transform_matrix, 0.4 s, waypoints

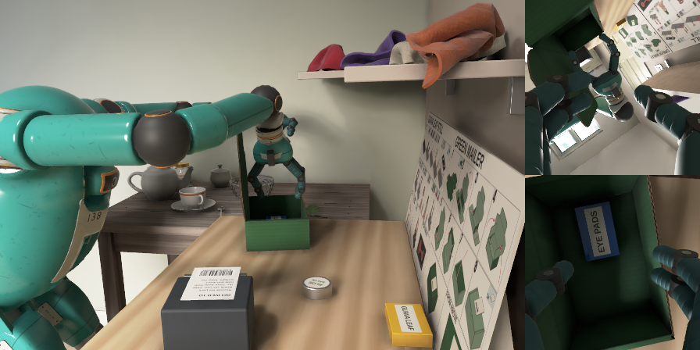R 580 10 920, 10 35 -93, 99 -11 7, 73, tips 0 -46 146, 12 45 147, -12 45 146. L 588 252 1015, 18 -95 -27, 81 -1 58, 40, tips 0 29 145, 12 -28 147, -12 -27 147. Base. Camera 595 -1070 1192, -5 98 -21, 100 4 -4
right matrix: 0.078 0.992 0.101 0.580 0.930 -0.109 0.351 0.010 0.359 0.066 -0.931 0.920; gripper: 0.073; thumb: 0.000 -0.046 0.146; index: 0.012 0.045 0.147; middle: -0.012 0.045 0.146
left matrix: 0.551 0.814 0.183 0.588 0.323 -0.005 -0.947 0.252 -0.770 0.580 -0.266 1.015; gripper: 0.040; thumb: 0.000 0.029 0.145; index: 0.012 -0.028 0.147; middle: -0.012 -0.027 0.147
base: 0.000 0.000 0.000

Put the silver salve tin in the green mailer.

right matrix: 0.356 0.851 0.387 0.591 0.804 -0.490 0.336 -0.093 0.476 0.191 -0.859 0.924; gripper: 0.074
left matrix: 0.551 0.814 0.183 0.588 0.323 -0.006 -0.946 0.252 -0.770 0.580 -0.267 1.015; middle: -0.012 -0.028 0.147
